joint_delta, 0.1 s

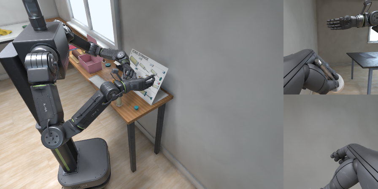R joints -2 40 9 129 48 -38 85, 514 -234 1269, 51 85 -13, 86 -52 3, 81, tips 13 -8 104, 18 87 105, 3 88 105, -10 88 102, -24 87 86. L joints 35 33 -51 99 105 -44 -17, 445 -29 1111, -36 -69 -63, -63 68 -38, 0, tips 12 -28 104, 18 -38 104, 6 -44 104, -9 -35 47, -18 -36 42. Torso joints 912. Base. Camera 351 -905 1725, 17 75 -64, 98 -22 0

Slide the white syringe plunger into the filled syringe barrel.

R432469421477474598438500t500500500i500501500m500500500r500500500l500500500 L393573596603559664541499t503483494i500502499m499506497r500500500l500500500 B500500500
